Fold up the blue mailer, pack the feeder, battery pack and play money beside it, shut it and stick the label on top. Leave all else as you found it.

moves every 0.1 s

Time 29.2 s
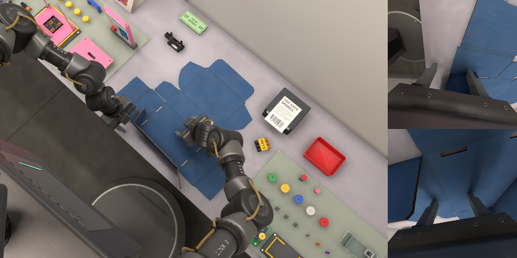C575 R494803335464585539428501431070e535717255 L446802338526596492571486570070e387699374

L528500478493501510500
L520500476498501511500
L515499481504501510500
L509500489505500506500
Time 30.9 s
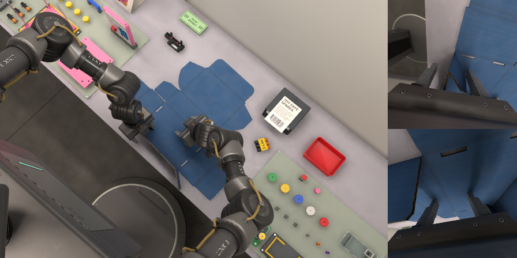C575 R494803335463584539428501431070e535717255 L458801328510599491572499569068e409701368

L501501501500500500460
L500502502500500500460
L500502502499501500461
hold
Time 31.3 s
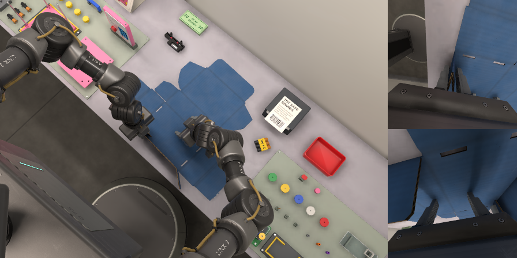C575 R494803335463584539428501431070e535717255 L458801327510599491572499569011e409701368

L500501502500500500500
hold
hold
hold
L500501503500501501540
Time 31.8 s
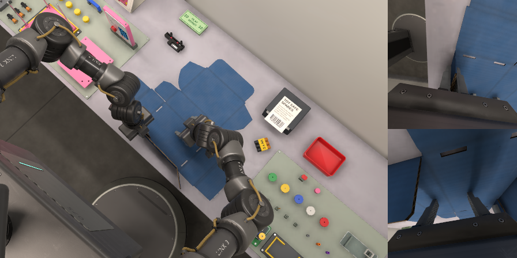C575 R494803335463584539428501431070e535717255 L458801327510599491572499569009e409701368

L500501503500501501540
L500501503500501500540
L501501502500500500540
L501501501500500500539
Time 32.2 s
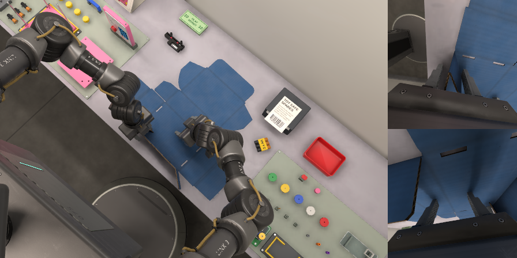C575 R494803335463584539428501431070e535717255 L458801328510599491572499569049e409701368

L501501501
hold
hold
hold
hold
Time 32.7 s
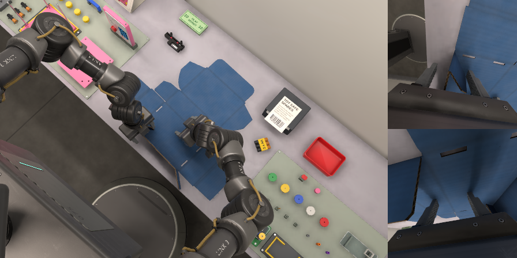C575 R494803335463584539428501431070e535717255 L458801327510599491572499569071e409701368

L500488503500503500500
L500463504500508500500e503474515
L503449511501515499500e506461520
L507454521502523499500
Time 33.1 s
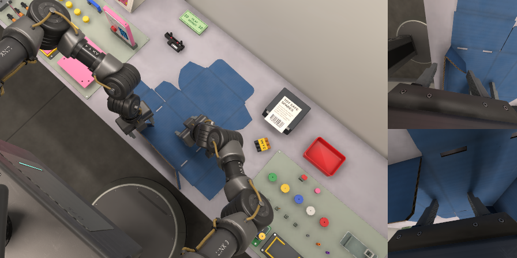C575 R494803335463584539428501431070e535717255 L458787330510599491581497558071e410692373

L512471531503530499500
L516486538504535499500
L518498541504537498500
L518504542504538498500
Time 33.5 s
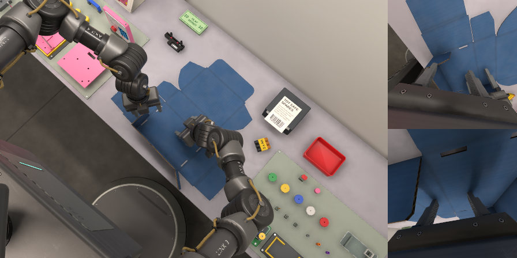C575 R494803335463584539428501431070e535717255 L465781344508599492599493513071e414681376

L517508542504538498500e515487499
L515511541504538498500e518489497
L515513541503539498500
L514514540503538498500
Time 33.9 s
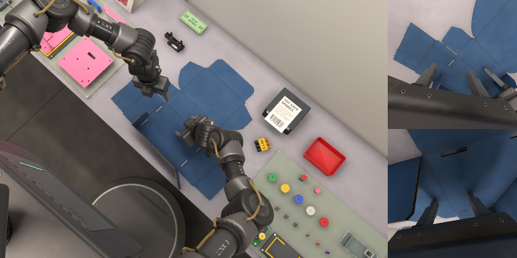C575 R494803335463584539428501431070e535717255 L471785359507600493591491460071e420677375

L512520538503536498500
L510529533503531498500
L507537524502523499500e515527482
L504542512e511535478
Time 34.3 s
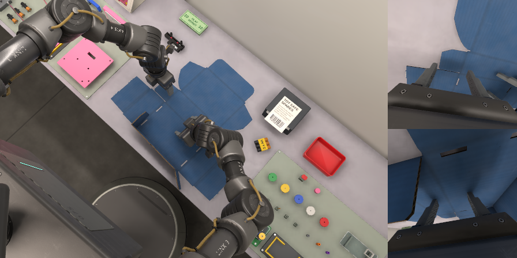C575 R494803335463584539428501431070e535717255 L475797371506600494569491428071e427682370

L501538504
L500527501
L500515501
hold
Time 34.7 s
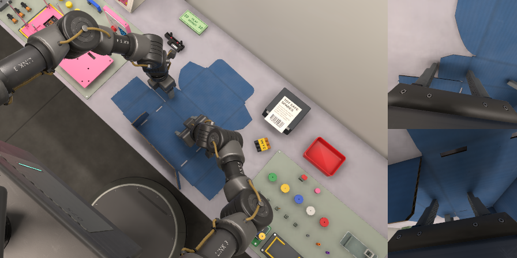C575 R494803335463584540428501431070e535717255 L475804371505600495569493428070e430690364

hold
L503508498499500499500
L506507494
L507507493
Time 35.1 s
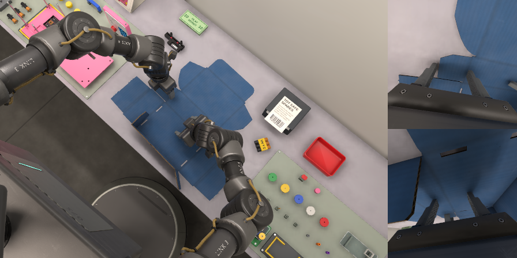C575 R494803335464584539428501431070e535717255 L475804371504600497569495428072e431690363

L507506494
L506504494
L506501494
L505496495
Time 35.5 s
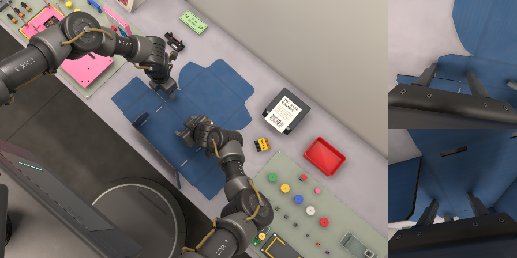C575 R494803335463584539428501431070e535717255 L476804370504600496569494428072e431690363

L506490495
L507484493
L510482491
L513481488
